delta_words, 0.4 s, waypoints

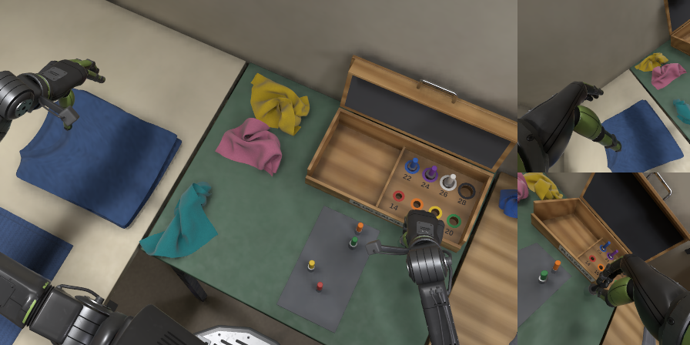R 273 1400 362, 0 100 0, 23 0 97, 3, tips 15 38 123, 24 56 125, 6 56 125, -10 43 56, -22 42 51. L -402 1146 583, 0 100 0, -45 0 -90, 96, tips 15 12 123, 21 -106 124, 4 -106 125, -13 -107 122, -28 -104 102. Base. Camera 2371, -4 94 35, 100 4 0

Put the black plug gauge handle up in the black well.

R right 126 down 7 away 94 cw 16 close 3t501513495i498492497m500492496r499500501l501499500 L right 0 tipaway 0
